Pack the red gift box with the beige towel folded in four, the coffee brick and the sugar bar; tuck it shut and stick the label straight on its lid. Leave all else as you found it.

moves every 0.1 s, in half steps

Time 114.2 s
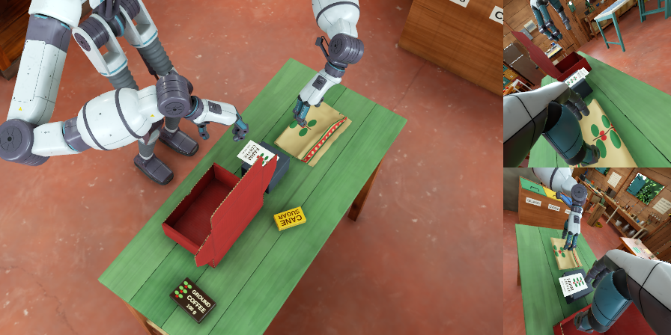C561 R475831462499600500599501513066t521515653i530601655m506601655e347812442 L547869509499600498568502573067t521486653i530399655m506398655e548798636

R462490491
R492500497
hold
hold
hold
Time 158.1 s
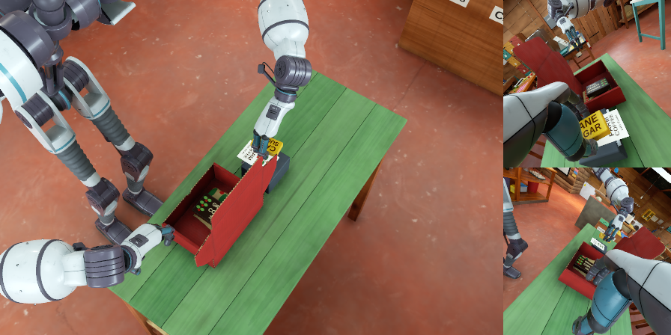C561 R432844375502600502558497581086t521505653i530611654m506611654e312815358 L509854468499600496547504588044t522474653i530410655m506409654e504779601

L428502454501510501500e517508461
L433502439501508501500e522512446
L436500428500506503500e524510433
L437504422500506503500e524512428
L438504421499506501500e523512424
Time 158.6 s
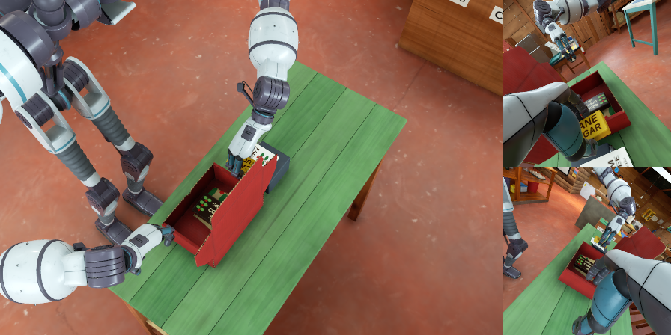C561 R432844375502600502558497581086t521505653i530611654m506611654e312815358 L490855450498600497553504585044t522474653i530410655m506409654e510781586

L437502422499506499500e521512421
L438502424499506499500e516512419
L438504424499506501500e514512416
L444508427499506501500e511512418
L447516434
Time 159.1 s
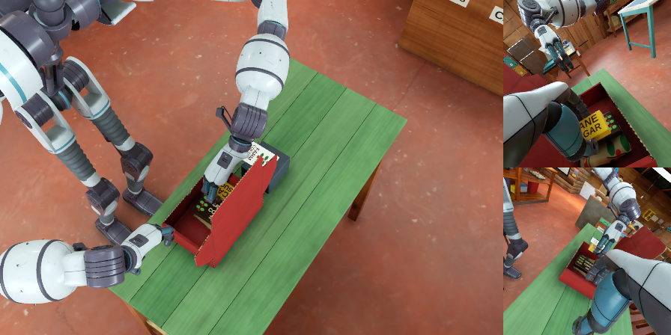C561 R432844375502600502558497581086t521505653i530611654m506611654e312816358 L474857430498600497557504582044t522474653i530410655m506409654e515785563

L459536451499504499500
L474558470
L489568488e493534480
L497566497e493530493
L501552501e493524498
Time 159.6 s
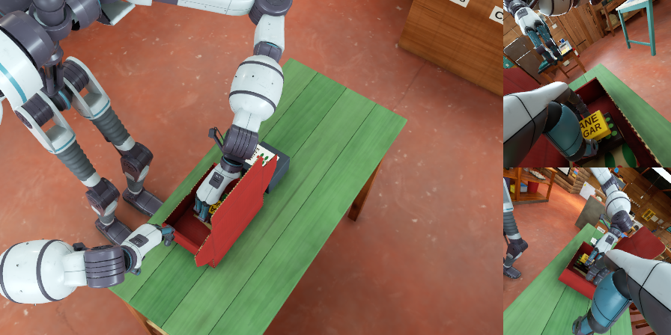C561 R432844375502600502558497581086t521505653i530611654m506611654e312815358 L469872424498600497558503581044t522474653i530410655m506409654e514792552

L500536503e494518500
L500516500t502477495e499506501
hold
hold
hold
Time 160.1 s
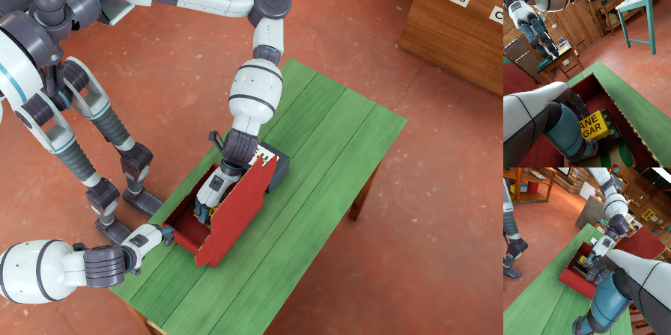C561 R432844375502600502558497581086t521505653i530611654m506611654e312815358 L469876424498600497558504581044t521474653i530410655m506409654e513795552

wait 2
Lt501483497i500513498m500504499
L500500500t500494499i500504499m500501499
Lt500501500i500499500m500499500
hold
Lt500501500i500499500m500499500
Lm500499500
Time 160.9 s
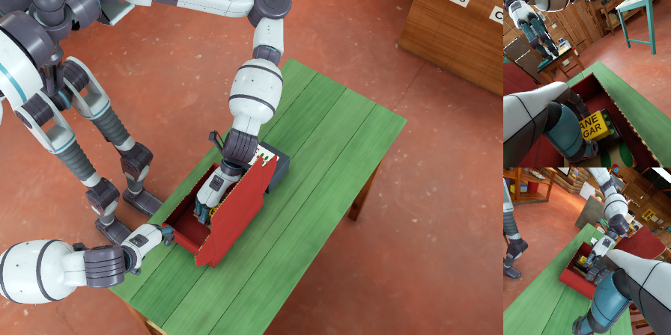C561 R432844375502600502558497581086t521505653i530611654m506611654e312815358 L469876424498600497558504581048t521477653i530408655m506407654e513795552

Lt500502500i500497500m500497500
Lt500507500i500492500m500494500
Lt500507500i500492500m500493501
Li500495500m500496501
Li500499500m500499500
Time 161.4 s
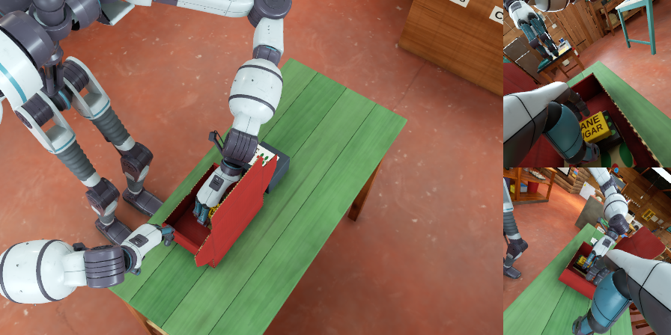C561 R432844375502600502558497581086t521505653i530611654m506611654e312815358 L469876424498600497558504581063t521483653i530400655m506400655e513795552

hold
hold
hold
L500474500
L500450500
L501438499
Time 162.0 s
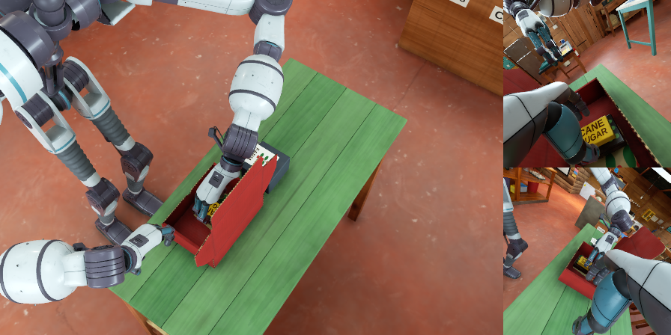C561 R432844375502600502558497581086t521505653i530611654m506611654e312815358 L469868424498600497558504581063t521484653i530400655m506400654e514793553

L499442499
L499440499e507468502
L501444499e507466502
L500466500
hold
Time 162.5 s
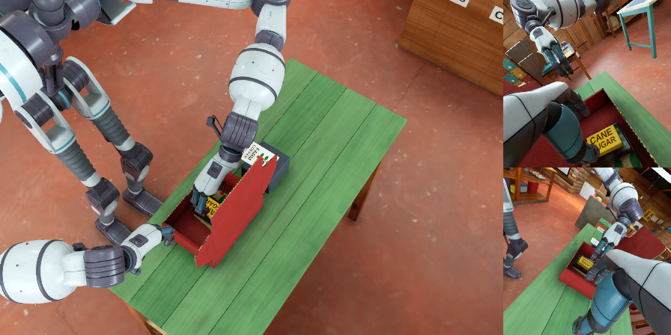C561 R432844375502600502558497581086t521505653i530611654m506611654e312815358 L469856424498600497558504581063t521484653i530400655m506400654e515785554

hold
hold
R507494496499478493500t500501500i500497500m500498500 L522496537495518497500t500498500i500502500m500501500
R513490494498456483500t500505500i500494500m500495500 L541492571486538493500t500494500i500505500m500505500
R519486497498448480500t500508500i500491500m500491500 L545490578483546493500t500491500i500509500m500508500
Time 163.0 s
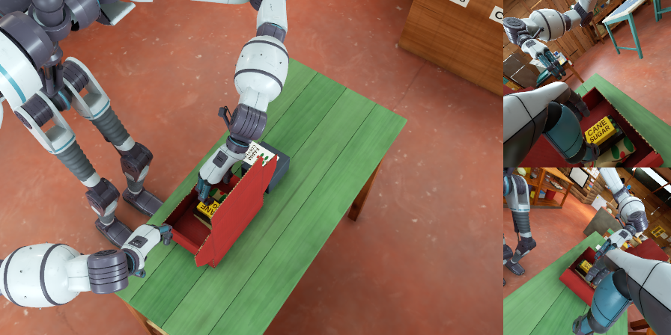C561 R434843374510599503540494592080t521507653i530607654m506608654e315817358 L474855433500600490572506569056t521481653i530404655m506403654e514786562

R520486498498446480500t500510500i500490500m500490500 L534492566483548493500t500489500i500510500m500510500
R519490494498446480500t500511500i500489500m500489500 L521492545483550493500t500491500i500506500m500506500e494506535
R518492490498446480500t500510500i500489500m500489500 L512494529484552490500t500497500i500505500m500504500e496506514
R519490491497446481500t500510500i500489500m500489500 L506494519484554490500t500497500i500503500m500504500e499508501
R520488493496446480500t500509500i500495500m500490500e553494493 L505492517484554490500t500498499i500504499m500501500e499508496
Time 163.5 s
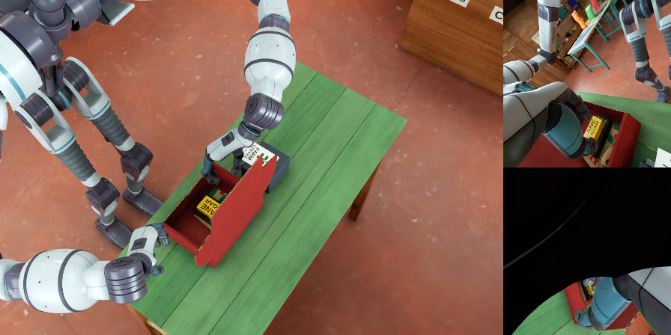C561 R440840373527596510489492599047t521523653i530590654m506591654e328820357 L479853442499596473596508527037t521471653i530414655m506413654e513789571

R520488496496446480500t500509500i500495500m500495500e542468481 L505492517482554492500t501488497i500509498m500504499e501506492
R519488494497446481500t500503500i500496500m500497500e534444472 L505490517482554492500t500501500i500501500m500499500
R517490493498452483500t500503500i500497500e529440472 L503492516484554490500t501494499i500504499m500502499
R515492492500460484500t500505499i500497500m500497500e524450479 L503492513484550490500t500505502i500495501m500500501
R507496496499476490500t500501500i500499500m500499500e513472488 L501496507490532495500t500503501
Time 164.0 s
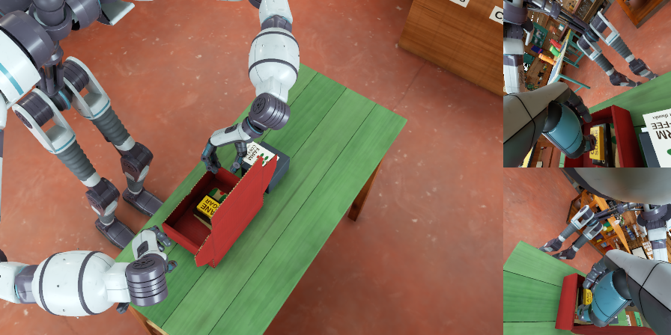C561 R445837371536591523447499585034t521531653i530585654m506585654e337808352 L480850446491591459598501479031t522467653i530417654m506414654e513790570

Rt500504499i500497500m500499500e506488495 Li500496501
Rt500499500i500501500m500501500 L499500501501502499500
R500498500499500501500
hold
hold
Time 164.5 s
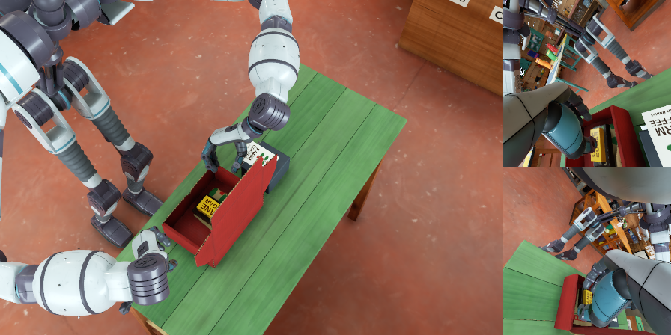C561 R445837371535591523446500584035t521530653i530586654m506586654e338807351 L479850446490591459597500477035t521470653i530414655m506414655e513790569

hold
hold
B496499500
B486496500
B471493499
B457490499
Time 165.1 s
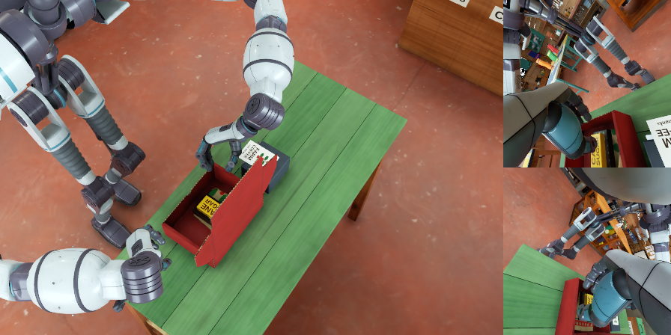C561 R438838374535591523446499584035t521530653i530586654m506586654e332807353 L473851448490591459597501477035t521470653i530414655m506414655e507790571

B448488499
B444487499
B446488498
B454490499
L507504496 B467492499
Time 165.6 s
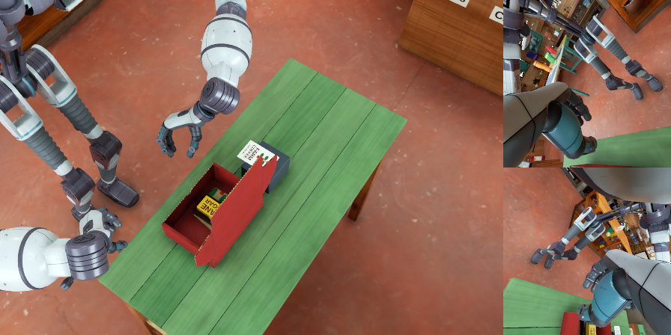C561 R409836385536591522446501584035t521530653i530586654m506586654e304807365 L444849460491591459597499477035t521470653i530414655m506414655e481790581

B482495500
hold
hold
hold
hold
